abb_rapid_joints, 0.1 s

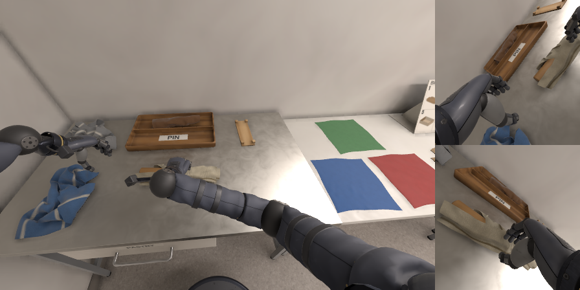R joints 40 -4 -67 91 -10 -95 70, 511 108 928, 17 -2 -98, 98 -8 17, 32, tips 15 23 124, 21 70 126, 4 70 126, -12 71 121, -28 73 109. L joints 58 73 -63 96 83 -50 -4, 557 380 1003, 0 0 -100, -91 42 0, 59, tips 15 -10 124, 21 -84 125, 4 -85 125, -12 -85 122, -28 -87 109. Torso joints 768. Base. Head -6 46. Camera 130 -8 1481, 69 -7 -72, -10 -100 0
T_ROB_R: MoveAbsJ [39.8,-4.3,-67.4,90.7,-9.6,-95.1,70.1], vmax, fine, tool0;
T_ROB_R: g_MoveTo 31.7;
T_ROB_R: Set_thumb [14.6,23.4,124.1];
T_ROB_R: Set_index [20.7,70.1,125.7];
T_ROB_R: Set_middle [4.1,70.3,125.8];
T_ROB_R: Set_ring [-12.3,71.3,121.3];
T_ROB_R: Set_little [-27.9,72.5,109.0];
T_ROB_L: MoveAbsJ [58.3,72.7,-63.2,96.4,83.0,-50.2,-4.3], vmax, fine, tool0;
T_ROB_L: g_MoveTo 59.4;
T_ROB_L: Set_thumb [14.9,-9.8,124.3];
T_ROB_L: Set_index [21.3,-83.8,125.3];
T_ROB_L: Set_middle [4.1,-84.7,125.3];
T_ROB_L: Set_ring [-12.2,-85.3,121.6];
T_ROB_L: Set_little [-27.6,-86.7,109.2];
Set_torso [768.1];
Set_base [0.0,0.0,0.0];
Set_head [-5.7,45.9];

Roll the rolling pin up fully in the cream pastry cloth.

T_ROB_R: MoveAbsJ [40.0,-4.4,-67.8,90.4,-9.4,-95.1,70.4], vmax, fine, tool0;
T_ROB_R: g_MoveTo 31.6;
T_ROB_R: Set_thumb [14.6,23.6,124.5];
T_ROB_R: Set_index [20.7,70.3,125.7];
T_ROB_R: Set_middle [4.1,70.2,125.8];
T_ROB_R: Set_ring [-12.3,71.2,121.4];
T_ROB_R: Set_little [-27.8,72.4,109.0];
T_ROB_L: Set_thumb [15.0,-10.0,124.3];
T_ROB_L: Set_middle [4.2,-84.5,125.2];
T_ROB_L: Set_ring [-12.2,-85.8,121.6];
Set_head [-5.7,46.0];
